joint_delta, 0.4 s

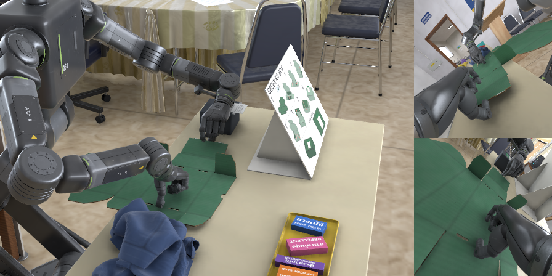R joints 40 54 -67 109 76 -48 -33, 363 -150 -1, 1 -1 -100, 25 97 0, 30, tips 16 16 107, 16 78 107, 6 43 74, -10 40 66, -22 39 60. L joints 43 35 -50 66 117 -81 -96, 436 140 27, -11 -44 -89, 21 86 -46, 28, tips 16 -18 106, 16 -78 108, 6 -44 74, -10 -40 66, -21 -39 60. Torso joints 314. Base. Camera 625 -1454 869, -10 88 -46, 99 12 0

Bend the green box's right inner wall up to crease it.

R495495496490500505493503t500499501i498505503m500500501r499500500l501500500 L501499511529518497526498t500499499i500500500m500500499r499500500l501500500 B500500500
